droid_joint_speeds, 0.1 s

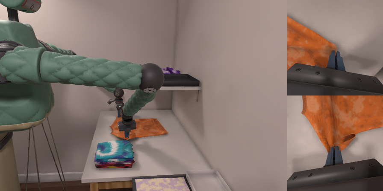R joints 87 4 -126 100 -107 40 8, 577 220 826, 0 28 -96, 99 11 3, 2. L joints 50 82 -86 101 76 -56 24, 558 652 806, 0 -1 -100, -3 100 -1, 3. Torso joints 823. Base. Camera 442 -1033 1472, 19 94 -27, 98 -19 2

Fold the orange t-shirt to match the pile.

[-0.04, 0.01, -0.03, -0.03, -0.03, -0.03, -0.07, 1.00, 0.00, 0.00, 0.00, -0.01, 0.01, 0.00, -0.02, 0.94, 0.000, 0.000, 0.000, 0.00]
